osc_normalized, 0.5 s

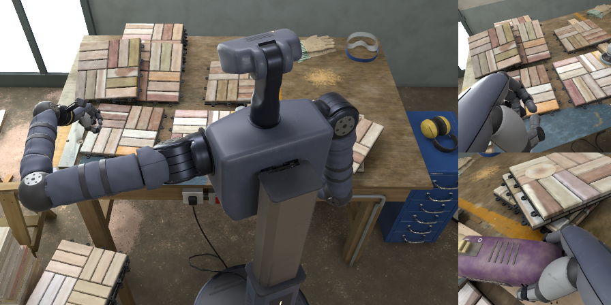R 398 -180 81, 68 3 -74, -8 -99 -11, 39, tips 14 12 127, 19 73 125, 3 59 126, -12 58 122, -27 60 109. L 472 380 323, -16 -44 -88, -94 34 0, 0, tips 18 -37 106, 19 -56 108, 6 -44 74, -10 -40 66, -21 -39 60. Base. Camera -650 366 1380, 62 -24 -75, -36 -93 1

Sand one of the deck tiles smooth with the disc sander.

[0.181, 0.359, -0.052, -0.010, 0.054, 0.167, 0.50, -0.044, 0.001, -0.005, 0.000, 0.000, 0.000, 0.003, -0.007, -0.006, 0.000, 0.000, 0.000, 0.000, 0.000, 0.000, 0.000, 0.000, 0.000, 0.000, 0.000, 0.000, 1.00, 0.000, 0.000, 0.000, 0.000, 0.000, 0.000, 0.000, 0.000, 0.000, 0.000, 0.000, 0.000, 0.000, 0.000, 0.000, 0.000, 0.000, 0.000]
